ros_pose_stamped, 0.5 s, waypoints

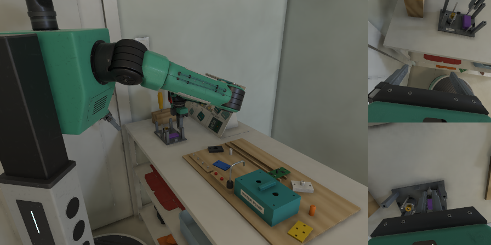R 530 -295 63, 0 0 -100, -78 -63 0, 12. L 450 35 96, 33 -41 -85, -78 -62 0, 110. Base. Camera -644 -571 610, 90 19 -40, 20 -98 -3
right_pose: {position: {x: 0.5303, y: -0.2955, z: 0.0632}, orientation: {x: -0.903, y: 0.430, z: 0.002, w: 0.000}}
right_gripper: {position: 0.0122}
left_pose: {position: {x: 0.4499, y: 0.0351, z: 0.0960}, orientation: {x: 0.867, y: -0.417, z: 0.247, w: 0.116}}
left_gripper: {position: 0.1100}
base: {forward: 0.0000, left: 0.0000, turn_left: 0.000}

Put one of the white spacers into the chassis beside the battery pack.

right_pose: {position: {x: 0.5303, y: -0.2955, z: 0.0512}, orientation: {x: -0.904, y: 0.428, z: 0.002, w: 0.003}}
right_gripper: {position: 0.0000}
left_pose: {position: {x: 0.4496, y: 0.0350, z: 0.0962}, orientation: {x: 0.867, y: -0.418, z: 0.246, w: 0.119}}
